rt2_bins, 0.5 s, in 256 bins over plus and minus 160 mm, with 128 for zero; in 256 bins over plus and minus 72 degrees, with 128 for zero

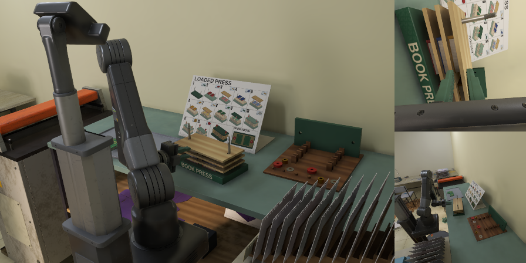R 384 119 96, 98 -11 -19, 17 -11 98, 20. Base. Camera -685 -765 760, 73 56 -39, 59 -81 -7

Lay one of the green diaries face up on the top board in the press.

0 134 167 131 159 141 143 46 128 128 128
